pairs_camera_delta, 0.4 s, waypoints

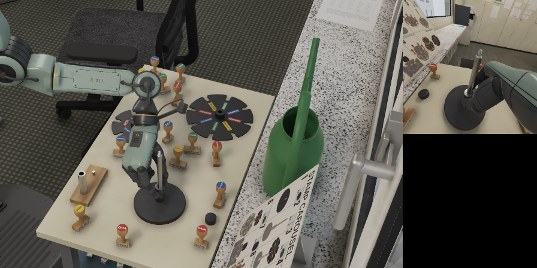R -109 137 1624, 32 81 49, -51 59 -63, 9, tips 19 37 149, 21 76 150, 9 54 76, -13 52 67. Camera 2032, 4 -71 -70

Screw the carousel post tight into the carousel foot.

position x=+1 y=+0 z=+0 rotation rx=-0.3 ry=+19.0 rz=+19.5 grip=-9 thumb thumb_x=+2 thumb_y=+9 thumb_z=-2 index index_x=+1 index_y=-9 index_z=-2 middle middle_x=+0 middle_y=+0 middle_z=+0 ring ring_x=+0 ring_y=+0 ring_z=+0
